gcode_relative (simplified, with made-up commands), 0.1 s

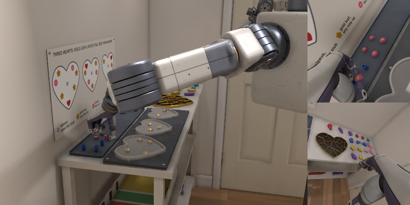R 472 -409 295, 0 0 -100, 100 0 0, 96, tips 15 -12 123, 21 106 124, 4 106 125, -13 107 122, -28 104 102. L 515 373 33, -2 0 -100, -100 -6 2, 8, tips 18 -30 106, 18 -63 108, 6 -43 71, -10 -41 63, -21 -40 57. Base. Camera -324 968 456, 68 -68 -27, -70 -71 0

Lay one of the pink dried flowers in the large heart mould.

T2 G91 G1 X-18.3 Y-3.6 Z0.3 A0.0 B0.3 C3.6 S6.7
